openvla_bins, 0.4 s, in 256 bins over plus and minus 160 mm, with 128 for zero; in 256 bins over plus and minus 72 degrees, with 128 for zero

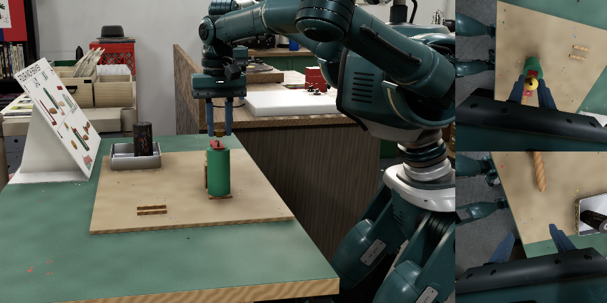R -6 -143 1434, 1 97 26, -99 5 -14, 72. L -17 -46 1207, 2 97 25, -99 5 -14, 26. Base. Camera 427, -1 -97 -26

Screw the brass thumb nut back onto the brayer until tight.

128 128 128 128 128 128 166 127 130 130 128 128 128 37 128 128 128
